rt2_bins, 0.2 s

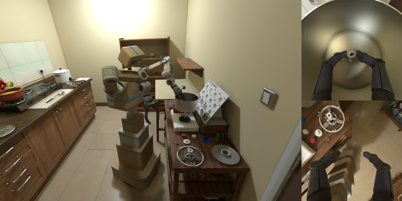R 399 -341 282, 31 -14 -94, -43 -90 0, 59, tips 0 -38 146, 0 38 147. L 535 73 246, 63 -7 -77, -12 -99 -1, 16, tips 0 16 145, 0 -16 146. Base. Camera 732 -1087 822, -38 82 -43, 91 41 -4

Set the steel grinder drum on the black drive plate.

0 128 128 128 128 128 128 133 128 128 128 128 128 128 129 127 122 128 128 128 253 128 128 128 128 128 128 128 128 128
